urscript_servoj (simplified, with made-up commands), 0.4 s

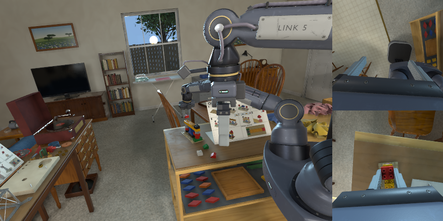R joints 15 64 -54 37 29 64 12, 614 -579 162, 15 -21 -97, -81 -59 0, 30. L joints -1 -3 9 88 -19 97 8, 353 271 463, 0 0 -100, 0 -100 0, 110. Torso joints 578. Base. Camera 358 686 661, 29 -90 -33, -96 -27 -11
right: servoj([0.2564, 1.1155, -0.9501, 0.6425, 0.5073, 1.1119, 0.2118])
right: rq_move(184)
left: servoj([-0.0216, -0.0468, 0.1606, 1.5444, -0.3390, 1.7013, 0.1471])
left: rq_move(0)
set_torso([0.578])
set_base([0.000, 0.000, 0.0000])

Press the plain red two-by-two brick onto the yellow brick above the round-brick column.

right: servoj([0.2642, 1.1356, -0.9397, 0.6587, 0.5109, 1.0756, 0.2072])
right: rq_move(255)
